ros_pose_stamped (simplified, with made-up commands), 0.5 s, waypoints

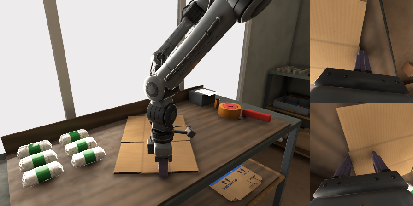R 420 -273 895, 3 25 -97, 8 96 25, 60. L 454 148 884, 0 0 -100, 7 100 0, 0. Base. Camera 512 688 1325, -7 -93 -35, -100 8 -3
right_pose: {position: {x: 0.4201, y: -0.2729, z: 0.8947}, orientation: {x: 0.040, y: 0.991, z: 0.127, w: 0.008}}
right_gripper: {position: 0.0604}
left_pose: {position: {x: 0.4538, y: 0.1482, z: 0.8844}, orientation: {x: -0.035, y: -0.999, z: -0.001, w: 0.001}}
left_gripper: {position: 0.0000}
base: {forward: 0.0000, left: 0.0000, turn_left: 0.000}

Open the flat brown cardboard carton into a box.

right_pose: {position: {x: 0.4214, y: -0.2564, z: 0.9554}, orientation: {x: 0.036, y: 0.991, z: 0.132, w: 0.005}}
right_gripper: {position: 0.0600}
left_pose: {position: {x: 0.4533, y: 0.1469, z: 0.8842}, orientation: {x: -0.039, y: -0.999, z: 0.000, w: -0.001}}
base: {forward: 0.0000, left: 0.0002, turn_left: 0.000}
